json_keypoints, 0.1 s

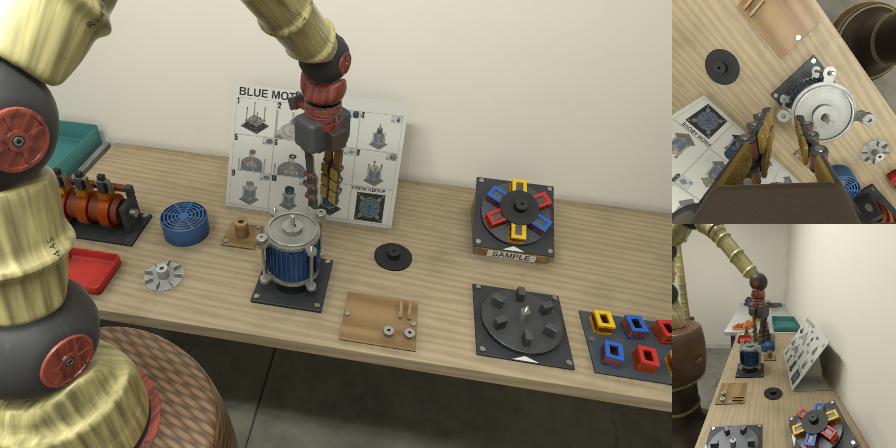R 583 -1 1012, 1 0 -100, -95 31 -1, 29. Base. Camera -72 -399 1614, 66 36 -66, 51 -86 4
{"arm": {"points": [582.2, -1.3, 1132.2, 606.3, -8.9, 1012.4, 560.1, 6.2, 1012.0]}, "base": [0.0, 0.0, 0.000]}

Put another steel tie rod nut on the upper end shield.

{"arm": {"points": [572.8, -25.4, 1165.7, 599.6, -23.2, 1045.9, 547.7, -27.2, 1045.6]}, "base": [0.0, -0.1, 0.000]}
